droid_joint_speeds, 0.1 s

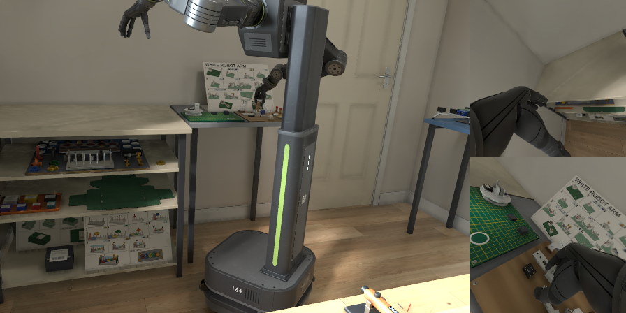R joints -53 30 22 130 17 -47 38, 264 -389 887, 4 5 -100, 92 -40 2, 21, tips 13 16 104, 13 63 105, 5 36 62, -8 34 55, -18 33 50. L joints -60 74 79 131 80 -76 26, 379 402 1196, 0 0 -100, -100 0 0, 81, tips 13 10 103, 18 -89 104, 3 -90 105, -11 -90 102, -24 -88 86. Torso joints 845. Base. Camera -635 1472 1205, 46 -84 -29, -86 -50 6

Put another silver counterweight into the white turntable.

[-0.37, -0.35, 0.35, -0.27, 0.50, 0.55, -0.72, 0.74, 0.000, 0.000, 0.000, 0.000, 0.000, 0.000, 0.000, 0.000, 0.000, 0.000, 0.000, 0.000, 0.000, 0.000, 0.000, 0.00, 0.00, 0.00, 0.00, 0.00, 0.00, 0.00, 0.00, 0.000, 0.000, 0.000, 0.000, 0.000, 0.000, 0.000, 0.000, 0.000, 0.000, 0.000, 0.000, 0.000, 0.000, 0.000, -0.002, 0.000, 0.000, 0.00]
